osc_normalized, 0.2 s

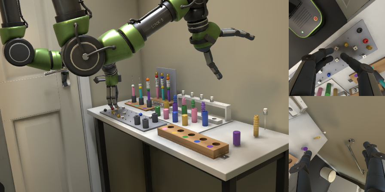R 578 -348 300, 78 -24 -58, 47 -39 79, 126, tips 0 -75 146, 12 74 147, -12 74 147. L 465 235 65, 0 0 -100, 68 73 0, 16, tips 0 17 145, 12 -16 147, -12 -16 146. Base. Camera -174 -952 416, 55 80 -24, 81 -58 -7

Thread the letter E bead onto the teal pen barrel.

[0.002, 0.000, -0.001, 0.000, 0.000, 0.000, -1.00, 0.000, 0.000, 0.000, 0.000, 0.000, 0.000, 0.000, 0.000, 0.000, -0.003, 0.000, -0.010, 0.000, 0.000, 0.000, 0.74, 0.000, 0.000, 0.000, 0.000, 0.000, 0.000, 0.000, 0.000, 0.000, 0.000, 0.000, 0.000]
